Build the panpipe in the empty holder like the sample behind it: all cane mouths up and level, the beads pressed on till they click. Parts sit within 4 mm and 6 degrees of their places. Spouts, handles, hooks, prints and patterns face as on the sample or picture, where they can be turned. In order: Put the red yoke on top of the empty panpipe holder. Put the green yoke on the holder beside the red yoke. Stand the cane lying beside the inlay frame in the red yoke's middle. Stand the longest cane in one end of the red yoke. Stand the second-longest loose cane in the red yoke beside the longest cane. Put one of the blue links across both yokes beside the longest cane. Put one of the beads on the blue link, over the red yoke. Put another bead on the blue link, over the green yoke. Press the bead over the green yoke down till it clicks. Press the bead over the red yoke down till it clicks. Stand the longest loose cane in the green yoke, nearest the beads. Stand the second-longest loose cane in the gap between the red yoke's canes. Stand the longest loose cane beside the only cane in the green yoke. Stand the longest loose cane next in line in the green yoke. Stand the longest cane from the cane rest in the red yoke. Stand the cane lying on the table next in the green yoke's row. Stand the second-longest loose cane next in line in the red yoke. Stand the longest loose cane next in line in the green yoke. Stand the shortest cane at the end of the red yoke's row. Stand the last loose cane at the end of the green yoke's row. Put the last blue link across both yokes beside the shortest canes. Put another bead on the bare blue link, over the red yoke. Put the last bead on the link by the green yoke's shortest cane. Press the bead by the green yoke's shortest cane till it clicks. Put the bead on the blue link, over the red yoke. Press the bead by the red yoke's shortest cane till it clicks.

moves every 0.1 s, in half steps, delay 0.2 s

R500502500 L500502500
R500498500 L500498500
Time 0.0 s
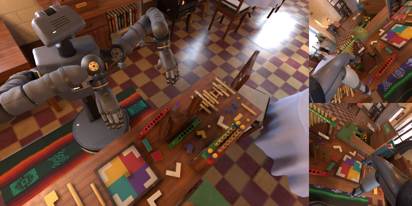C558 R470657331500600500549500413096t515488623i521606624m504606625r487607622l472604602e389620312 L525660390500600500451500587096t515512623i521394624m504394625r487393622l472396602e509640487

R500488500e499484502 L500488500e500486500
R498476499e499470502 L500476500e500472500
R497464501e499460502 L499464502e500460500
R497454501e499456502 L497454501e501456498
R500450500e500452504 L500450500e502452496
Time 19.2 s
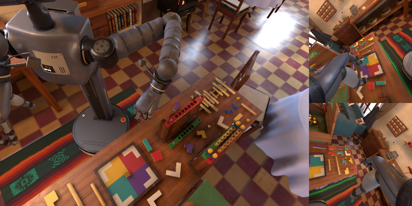C558 R407618301500600500488500401096t515488623i521606624m504606625r487607622l472604602e332581331 L497654328500600500566500575034t515478625i524429626m506429626r490460566l479461560e528612426

B506500414
B506500416
B505500418
B505500420
B505500423
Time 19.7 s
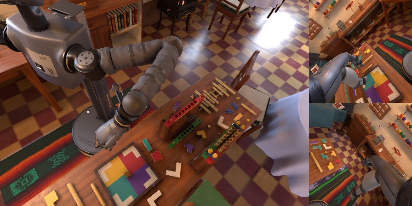C558 R372618301500600500458500409096t515488623i521606624m504606625r487607622l472604602e310581354 L466654300500600500586500551034t515478625i524429626m506429626r490460566l479461560e525612384

B505500427
B504500432
B504500438
L502502501 B504500443
B503500449
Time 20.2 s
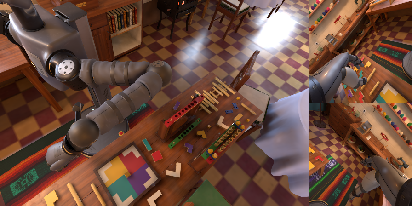C558 R343618311500600500435500424096t515488623i521606624m504606625r487607622l472604602e297581379 L433654285500600500597500526034t515478625i524429626m506429626r490460566l479461560e512612348

R502502501 L502502501 B503500456
B502500463
B502500470
L502502501 B501500477
B501500485
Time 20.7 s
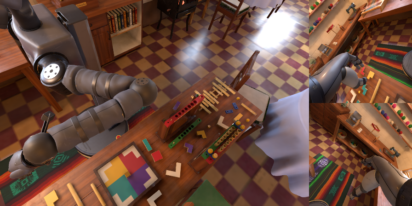C558 R327618321500600500423500436096t515488623i521606624m504606625r487607622l472604602e293581396 L411654280500600500600500509034t515478625i524429626m506429626r490460566l479461560e499612328

R503502499 L504502502 B501500492
B498500497
B490500497
B480500495
L505500504 B470500492
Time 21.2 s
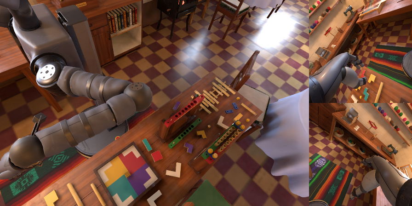C558 R324618324500600500420500439096t515488623i521606624m504606625r487607622l472604602e293581402 L406654279500600500600500505034t515478625i524429626m506429626r490460566l479461560e495612323

B460500490
B451500487
B444500485
B439501482
B435501480
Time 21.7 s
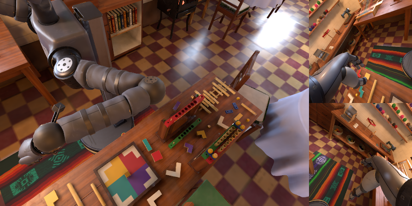C558 R337618339500600500418500442096t515488623i521606624m504606625r487607622l472604602e307581416 L418654291500600500600500501034t515478625i524429626m506429626r490460566l479461560e506612330

L499500502 B432501479
B430501480
B430501479
B432501480
R498502499 B436501481
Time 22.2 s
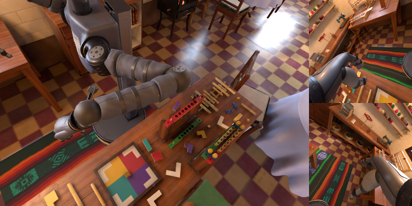C558 R361618364500600500414500449096t515488623i521606624m504606625r487607622l472604602e336581442 L438654311500600500600500494034t515478625i524429626m506429626r490460566l479461560e529612342

L498504499 B441501482
B447501484
B454501486
B462501489
B472500493
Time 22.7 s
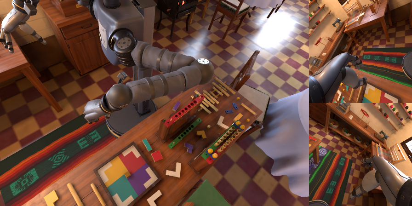C558 R385618386500600500411500455096t515488623i521606624m504606625r487607622l472604602e366581466 L458654327500600500599500487034t515478625i524429626m506429626r490460566l479461560e551612353

B482500496
R495504496
B498500502
B500500510
B500500519
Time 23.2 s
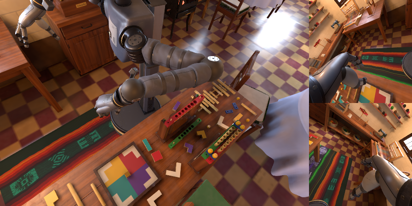C558 R393618392500600500410500456096t515488623i521606624m504606625r487607622l472604602e378581475 L465654332500600500599500485034t515478625i524429626m506429626r490460566l479461560e560612357

B500500527
L506502501 B499500535
R503502499 L504502500 B498500542
B498500549
B498500555
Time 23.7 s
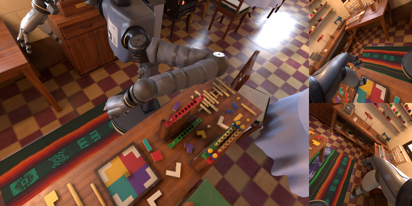C558 R399618384500600500414500448096t515488623i521606624m504606625r487607622l472604602e377581467 L477654331500600500600500494034t515478625i524429626m506429626r490460566l479461560e568612363

L502502501 B498500561
B497500567
R502502501 B497500572
L502502501 B497500576
R502502501 B497500579
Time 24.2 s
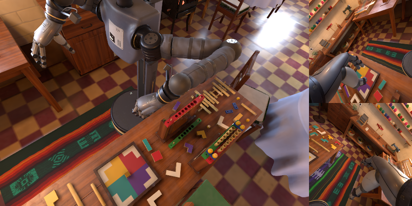C558 R418618368500600500428500431096t515488623i521606624m504606625r487607622l472604602e379581445 L506654334500600500599500516034t515478625i524429626m506429626r490460566l479461560e587612384

B497500582
B497500584
B497500585
B497500585
B497500585
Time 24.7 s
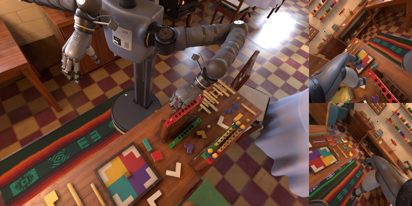C558 R449618354500600500452500412096t515488623i521606624m504606625r487607622l472604602e388581416 L543654347500600500589500545034t515478625i524429626m506429626r490460566l479461560e604612419

B497500584
B497500582
B497500579
B497500575
B498500571
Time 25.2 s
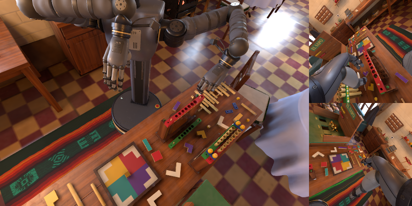C558 R483618350500600500481500402096t515488623i521606624m504606625r487607622l472604602e406581390 L574654372500600500571500570034t515478625i524429626m506429626r490460566l479461560e611612459

B498500566
B498500561
B497500554
B498500548
L498502499 B498500540
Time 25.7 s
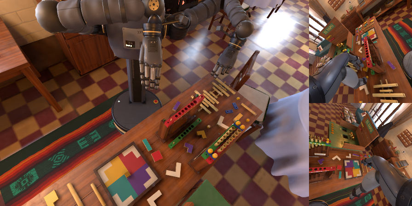C558 R511618354500600500505500400096t515488623i521606624m504606625r487607622l472604602e427581374 L594654398500600500552500585034t515478625i524429626m506429626r490460566l479461560e608612493

R496502498 B499500533
B499500525
B499500518
L497502496 B500500509
R497502501 L498502499
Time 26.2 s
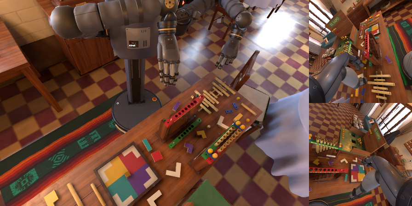C558 R524618359500600500518500402096t515488623i521606624m504606625r487607622l472604602e440581367 L601654413500600500541500591034t515478625i524429626m506429626r490460566l479461560e602612511

hold
hold
hold
hold
hold
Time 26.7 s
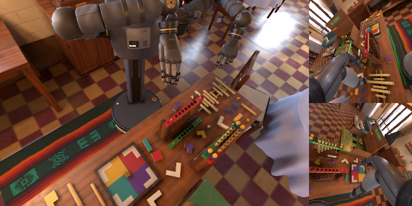C558 R524618359500600500519500402096t515488623i521606624m504606625r487607622l472604602e441581367 L601654414500600500540500592034t515478625i524429626m506429626r490460566l479461560e601612513

L501502498500502500500
L501504494500504500500
L501508489499508502500
L503510484499514502500e524514478
L504512478499520502500e533522467
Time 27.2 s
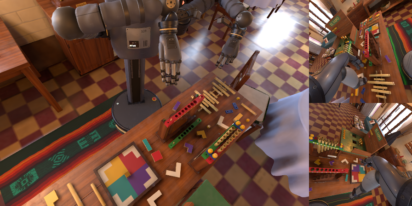C558 R524618360500600500519500402096t515488623i521606624m504606625r487607622l472604602e441581367 L601654413500600500542500591034t515478625i524429626m506429626r490460566l479461560e602612512

L503516470498524504500e538528460
L501518465498528504500e542530453
L500520458496532503500e544530443
L498522453497536501500e546530429
L494522446497542501500e547528418
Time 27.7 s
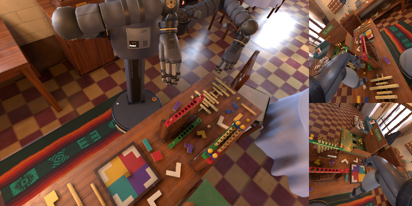C558 R525618360500600500519500402096t515488623i521606624m504606625r487607622l472604602e441581367 L602658406497600499560503580034t515478625i524429626m506429626r490460566l479461560e611618503

L488522439497546501500e546526407
L484522435496548500500e541524402
L479520431496552500500e535520393
L474516428496554498500
L468514428496556498500
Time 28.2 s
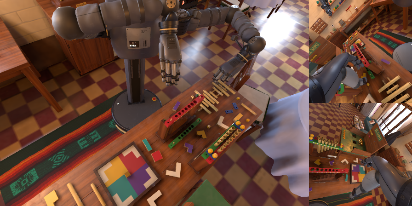C558 R525618360500600500519500402096t515488623i521606624m504606625r487607622l472604602e441581367 L599663390495600498587505549034t515478625i524429626m506429626r490460566l479461560e622626481

Re499496502 L465512429495556496500e507498380
L460508429495556496500e497488379
L460500430494556493500e489478382
L455498435496556494500e480478382
L456492438497554492500e472474390
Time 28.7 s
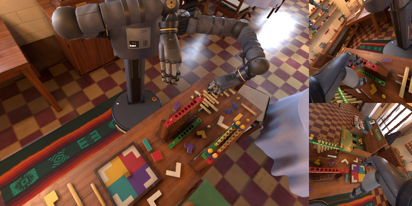C558 R525618360500600500519500402096t515488623i521606624m504606625r487607622l472604602e441581367 L590666371496600496600504499034t515478625i524429626m506429626r490460566l479461560e625627449

L456490442497550492500e465470395
L456488448497548492500e460464406
L458486454497544492500e457462418
L461482460498540490500e456464429
L463482465497534492500e457470436
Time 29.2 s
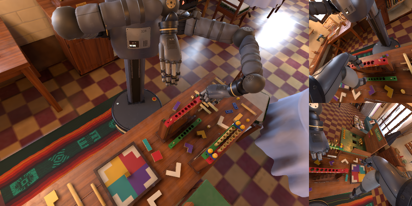C558 R524618359500600500519500402096t515488623i521606624m504606625r487607622l472604602e441581367 L578663355501600495588497453034t515478625i524429626m506429626r490460566l479461560e617620420

L468484470499530493500e458470447
L473486477501526494500e462472458
L478486481500522496500e467474467
L483490485500516496500e475482477
L489494490499510497500e484490486
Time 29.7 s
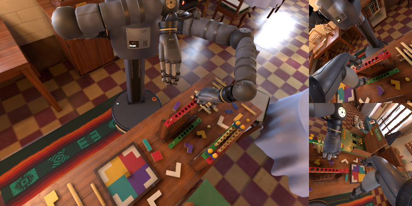C558 R524618360500600500519500402096t515488623i521606624m504606625r487607622l472604602e441581367 L570658347505600493571491430034t515478625i524429626m506429626r490460566l479461560e606612405

L494498495499506497500e489490490
L498502499
L497502501500500500500
L499502502
hold
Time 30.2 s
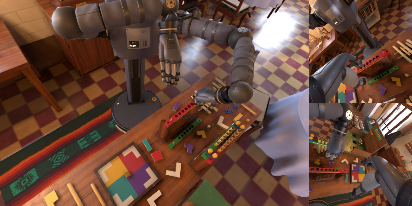C558 R524618360500600500519500402096t515488623i521606624m504606625r487607622l472604602e441581367 L568657345507599492565489425034t515478625i524429626m506429626r490460566l479461560e602609401

hold
L500514500
L500530500t500502500i500498500m500498500
L500554500
L500576500t500501500
